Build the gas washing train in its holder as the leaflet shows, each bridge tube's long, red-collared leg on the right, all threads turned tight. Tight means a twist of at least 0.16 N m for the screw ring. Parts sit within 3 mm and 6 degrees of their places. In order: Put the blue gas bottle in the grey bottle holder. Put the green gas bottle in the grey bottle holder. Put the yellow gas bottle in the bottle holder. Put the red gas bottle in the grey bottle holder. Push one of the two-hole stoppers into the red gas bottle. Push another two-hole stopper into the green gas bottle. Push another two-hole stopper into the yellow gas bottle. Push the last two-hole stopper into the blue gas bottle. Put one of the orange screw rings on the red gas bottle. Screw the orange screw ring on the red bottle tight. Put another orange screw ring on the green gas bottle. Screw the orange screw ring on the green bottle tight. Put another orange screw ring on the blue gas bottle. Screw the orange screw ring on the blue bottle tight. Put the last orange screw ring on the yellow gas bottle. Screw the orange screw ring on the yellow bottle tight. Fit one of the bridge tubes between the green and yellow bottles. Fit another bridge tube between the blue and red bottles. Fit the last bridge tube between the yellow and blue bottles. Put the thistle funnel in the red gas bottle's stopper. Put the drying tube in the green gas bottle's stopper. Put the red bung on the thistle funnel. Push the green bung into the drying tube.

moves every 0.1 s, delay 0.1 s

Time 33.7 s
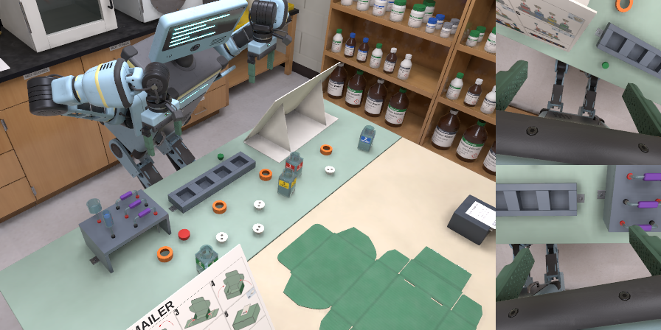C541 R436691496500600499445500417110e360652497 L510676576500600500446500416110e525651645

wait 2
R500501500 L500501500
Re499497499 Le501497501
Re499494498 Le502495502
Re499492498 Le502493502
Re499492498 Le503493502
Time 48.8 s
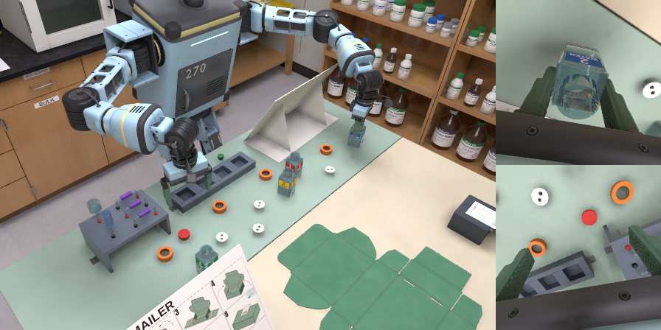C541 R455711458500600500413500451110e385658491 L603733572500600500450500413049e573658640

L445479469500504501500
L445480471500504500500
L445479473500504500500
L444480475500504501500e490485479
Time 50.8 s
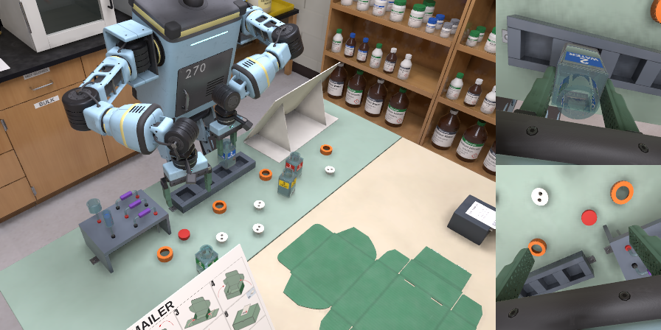C541 R455711458500600500413500451110e385658491 L480730535500600501429501430049e532651588

L491503500
L498500500500501501500
hold
hold
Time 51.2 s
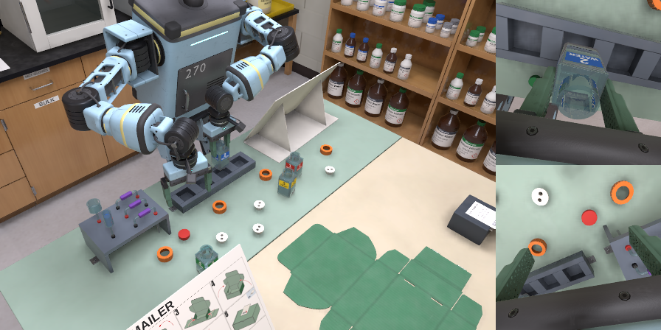C541 R455711458500600500413500451110e385658491 L476731535500600500428500430049e528652586

L501505499
L503511499
L504516500
L504519500499499499500
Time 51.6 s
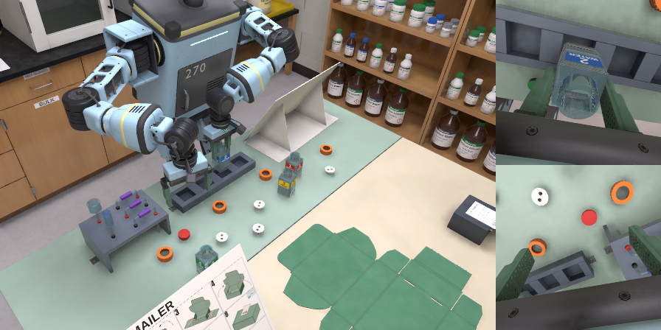C541 R455711458500600500413500451110e385658491 L477734535500600500428500431049e528654586

L503516499
L501513499
L500512500
L500514500
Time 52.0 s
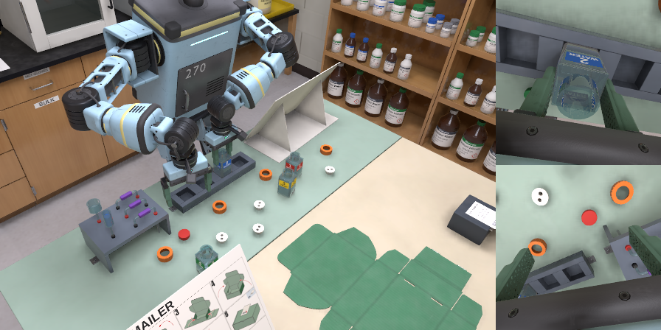C541 R455711458500600500413500451110e385658491 L478741535500600500429500430049e528657585

L500512500
L500508500
L500504500
hold
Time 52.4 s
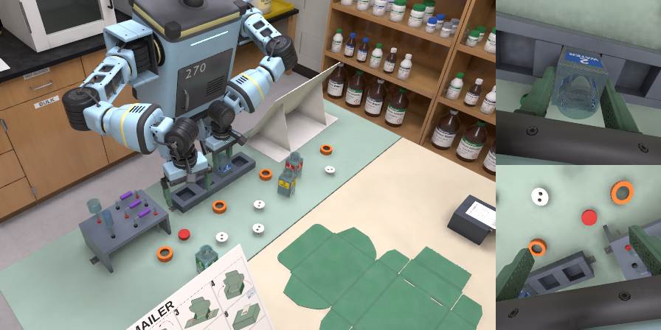C541 R455711458500600500413500451110e385658491 L478745535501600500429500430049e527660585

hold
hold
L500501500500500501516
hold
hold
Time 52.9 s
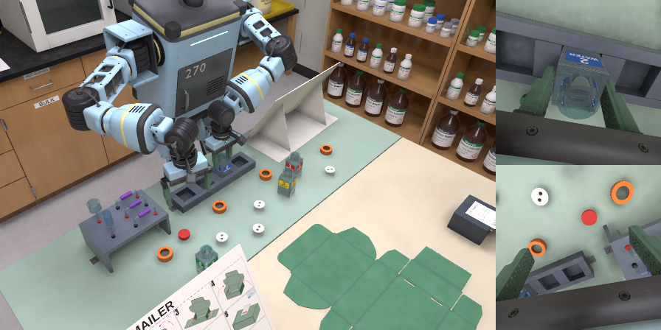C541 R455711458500600500413500451110e385658491 L478745535500600500429500430057e527661585

hold
hold
hold
R502504496500499500464 L500493500
R505508491500497500500 L501485500
